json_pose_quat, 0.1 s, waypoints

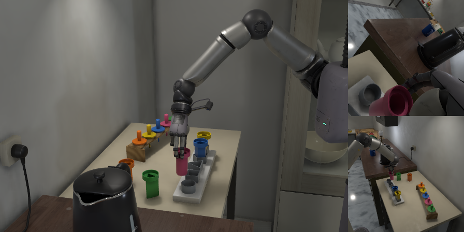R 531 -72 142, 1 0 -100, 33 95 0, 45, tips 13 10 104, 20 68 105, 5 68 105, -8 34 49. Base. Camera 651 1008 658, -8 -94 -34, -100 10 -2
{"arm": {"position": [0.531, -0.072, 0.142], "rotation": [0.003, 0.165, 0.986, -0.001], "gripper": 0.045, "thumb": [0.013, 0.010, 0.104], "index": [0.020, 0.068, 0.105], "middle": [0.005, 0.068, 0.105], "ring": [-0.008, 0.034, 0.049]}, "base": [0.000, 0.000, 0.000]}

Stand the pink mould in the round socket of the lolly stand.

{"arm": {"position": [0.517, -0.036, 0.136], "rotation": [-0.001, 0.161, 0.987, 0.001], "gripper": 0.032, "thumb": [0.014, 0.024, 0.102], "index": [0.019, 0.060, 0.104], "middle": [0.005, 0.060, 0.103], "ring": [-0.008, 0.035, 0.047]}}
